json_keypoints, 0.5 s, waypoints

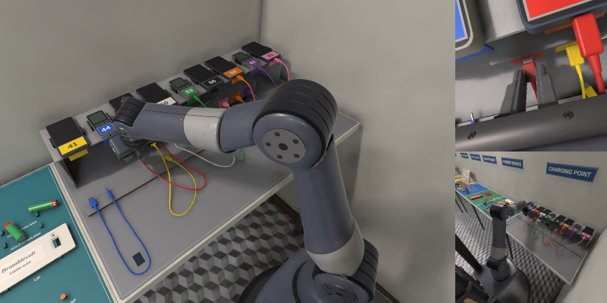R 622 172 57, 51 -3 -86, -4 -100 1, 15. Base. Camera 59 309 597, 52 -44 -73, -66 -75 -2
{"arm": {"points": [560.7, 175.0, 159.6, 623.1, 189.3, 56.7, 621.7, 154.4, 56.9]}, "base": [0.0, 0.0, 0.000]}

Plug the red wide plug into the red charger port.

{"arm": {"points": [572.1, 174.2, 157.2, 635.0, 181.1, 54.7, 634.1, 161.2, 54.8]}, "base": [-0.1, 0.0, 0.000]}
